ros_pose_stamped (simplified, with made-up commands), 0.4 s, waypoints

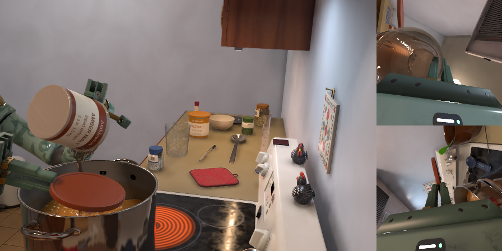R 577 -281 360, 95 19 -26, -26 -4 -97, 9. L 550 -52 453, 30 -89 34, 14 39 91, 8. Base. Camera 914 -835 635, -17 95 -27, 98 19 4
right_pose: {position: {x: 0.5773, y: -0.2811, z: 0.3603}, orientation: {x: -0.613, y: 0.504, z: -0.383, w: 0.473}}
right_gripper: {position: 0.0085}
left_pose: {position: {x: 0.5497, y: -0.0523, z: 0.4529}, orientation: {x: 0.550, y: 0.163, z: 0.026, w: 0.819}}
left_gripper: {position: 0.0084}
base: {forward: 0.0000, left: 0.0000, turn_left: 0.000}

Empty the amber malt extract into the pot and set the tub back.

right_pose: {position: {x: 0.5771, y: -0.2812, z: 0.3606}, orientation: {x: -0.613, y: 0.504, z: -0.382, w: 0.473}}
right_gripper: {position: 0.0000}
left_pose: {position: {x: 0.5495, y: -0.0505, z: 0.4545}, orientation: {x: 0.539, y: 0.166, z: 0.023, w: 0.825}}
left_gripper: {position: 0.0000}
